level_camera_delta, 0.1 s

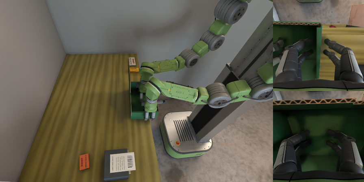R 90 749 587, -1 100 -1, 8 0 -100, 45, tips 18 -31 146, 18 30 146, -18 30 146, -18 -31 146. L 115 713 425, 0 100 0, 8 0 -100, 29, tips 18 23 147, 18 -23 147, -18 -23 147, -18 23 147. Base. Camera 1546, 5 76 65, 100 -7 0

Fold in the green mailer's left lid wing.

R505519505501500499485t500499501i500493500m500500500r500501501 L497452497500500500501t500500500i500500500m500500500r500500500
